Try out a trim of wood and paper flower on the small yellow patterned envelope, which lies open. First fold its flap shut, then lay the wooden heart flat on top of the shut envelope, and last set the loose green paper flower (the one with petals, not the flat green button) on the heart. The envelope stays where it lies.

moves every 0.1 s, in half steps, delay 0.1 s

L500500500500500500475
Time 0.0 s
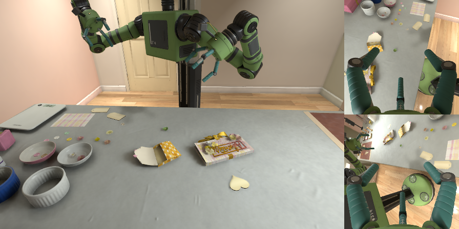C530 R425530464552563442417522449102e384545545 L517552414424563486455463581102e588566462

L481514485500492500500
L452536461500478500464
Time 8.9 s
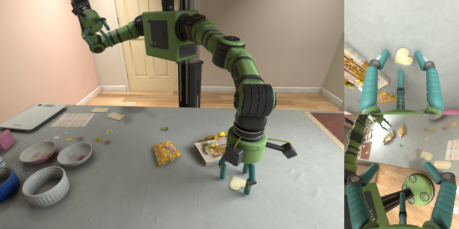C530 R425530464552563442417522449102e384545545 L538602334500600500524500403065e543536403

L500514500
L500514500
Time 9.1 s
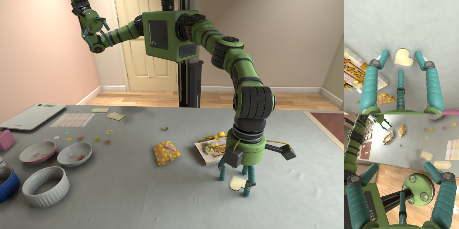C530 R425530464552563442417522449102e384545545 L538603334500600500524500403065e542536403

L500500500
hold
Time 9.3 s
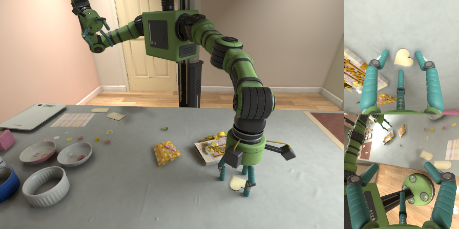C530 R425530465552562442417522449102e384545545 L538603334500600500524500403066e541536403

hold
hold
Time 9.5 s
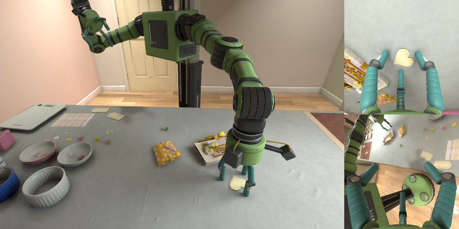C530 R425530464552563442417522449102e384545545 L538603334500600500524500403065e542536403

hold
hold
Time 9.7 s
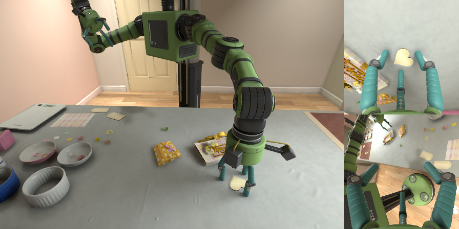C530 R425530464552563442417522449102e384545545 L538603334500600500524500403065e542536403

L500500500500500500461
L500498500
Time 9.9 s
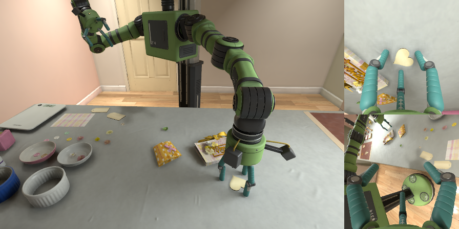C530 R425530464552563442417522449102e384545545 L538603334500600500524500403065e542536403

hold
hold
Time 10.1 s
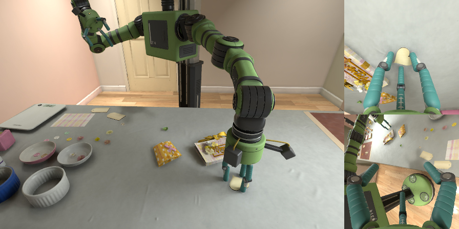C530 R425530465552562442417522449102e384545545 L538603335500600500524500403035e542536403

hold
hold
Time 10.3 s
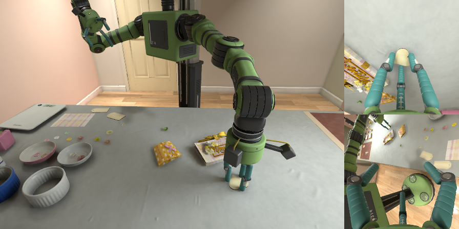C530 R425530464552562442417522449102e384545545 L538603334500600500524500403034e542536403

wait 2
L482482510500504500500
L463460523500510500500
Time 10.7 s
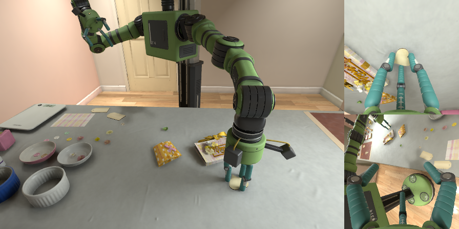C530 R425530464552562442417522449102e384545545 L538603334500600500524500403034e542536403

L437446542500516500500
L418446559500522500500
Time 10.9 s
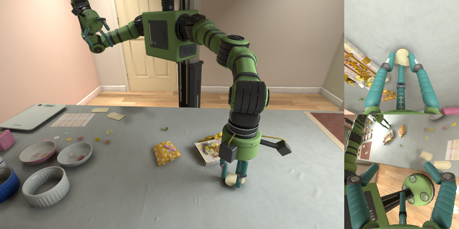C530 R425530464552563442417523449102e384545545 L534599336500600500521499402034e547535404

L402456572502524501500
L393468577502526501500
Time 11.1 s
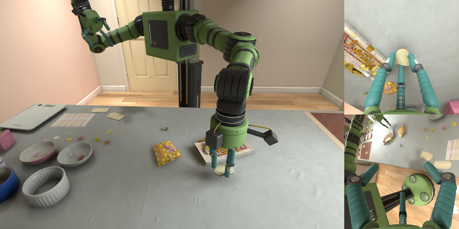C530 R425530464552563442417522449102e384545545 L527594341501600499515499401034e552533406

L388480577502526501500
L386490578502528501500
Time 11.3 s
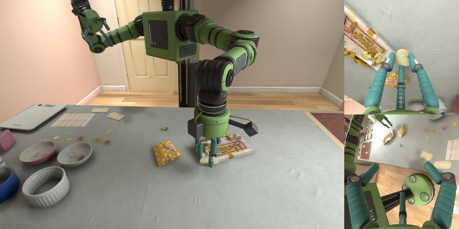C530 R425530464552563442417523449102e384545545 L518592347501600499507499400034e555532407

L388500577502526501500
L392510574502526501500
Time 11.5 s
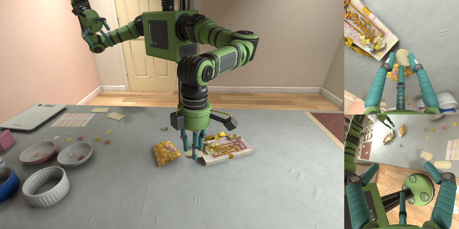C530 R425530464552563442417522449102e384545545 L508591353501600499499499400034e554532407

L408522563502522501500
L427530550502518501500
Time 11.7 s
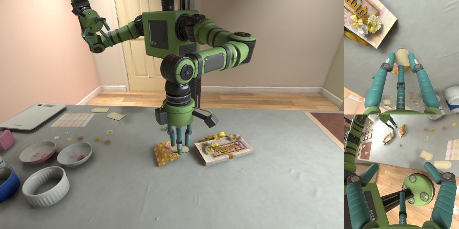C530 R425530464552563442417522449102e384545545 L499592359501600500492500400034e552533406

L452532533501512503500
L471528520499508502500
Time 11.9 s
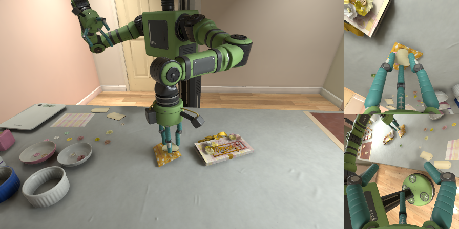C530 R425530464552563442417522449102e384545545 L493594363501600500487500401034e549535405

L488520508
L495510502500502500500
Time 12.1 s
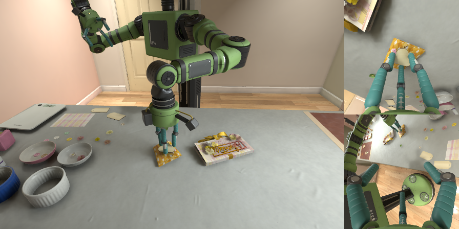C530 R425530464552563442417522449102e384545545 L491597365500600500485500401034e548536405

hold
hold
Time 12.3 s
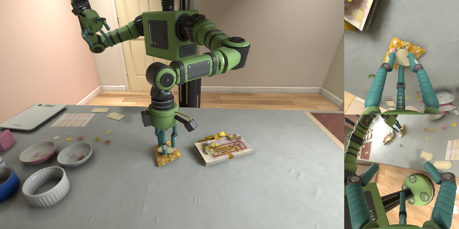C530 R425530464552563442417522449102e384545545 L490598365500600500484500401034e548537405

hold
L500500500500500500511
hold
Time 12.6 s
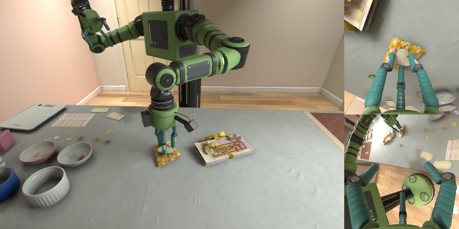C530 R425530464552563442417522449102e384545545 L490598365500600500484500401034e548537405

L500500500
hold
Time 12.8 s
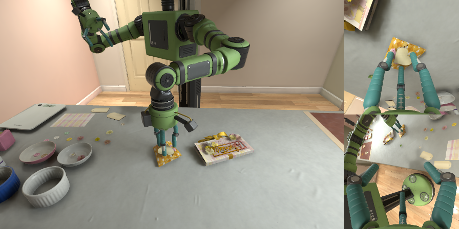C530 R425530464552563442417522449102e384545545 L490598365500600500484500401046e547537405

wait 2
L504480515494506504500
L506462529489512506503
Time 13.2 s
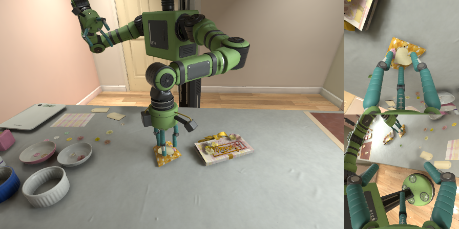C530 R425530464552563442417522449102e384545545 L490598365500600500484500401045e547537405

L508452550480520511500
L510458564476526513500
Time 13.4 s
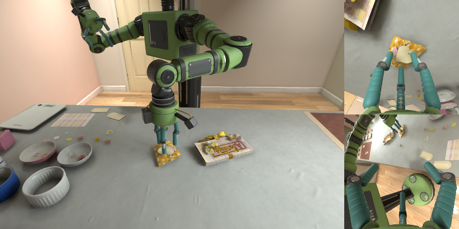C530 R425530464552563442417523449102e384545545 L491595367499600497481497402048e551535406

L512470576474530514500
L512482580472532514500
